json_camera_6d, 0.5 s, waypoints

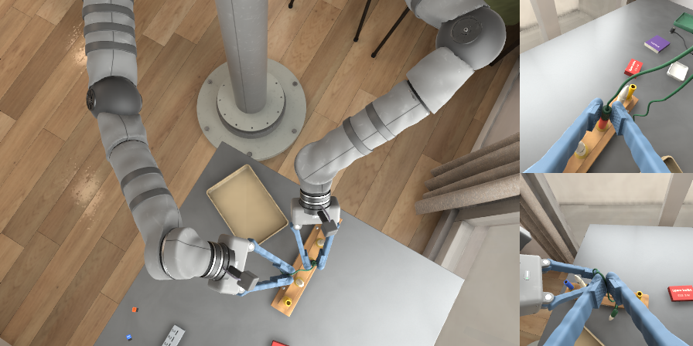R 52 204 772, 78 29 56, -22 96 -19, 1. L 123 204 877, 4 89 45, -100 4 1, 12. Camera 1826, -1 -20 -98
{"right": {"position": [0.052, 0.204, 0.772], "rotation": [0.592, -0.025, -0.805, -0.217, 0.958, -0.190], "gripper": 0.001}, "left": {"position": [0.123, 0.204, 0.877], "rotation": [0.006, 0.453, -0.892, -0.999, 0.043, 0.015], "gripper": 0.012}}

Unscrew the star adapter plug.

{"right": {"position": [0.052, 0.204, 0.772], "rotation": [0.592, -0.026, -0.805, -0.217, 0.957, -0.190], "gripper": 0.000}, "left": {"position": [0.122, 0.205, 0.877], "rotation": [0.380, 0.311, -0.871, -0.774, 0.623, -0.115], "gripper": 0.000}}
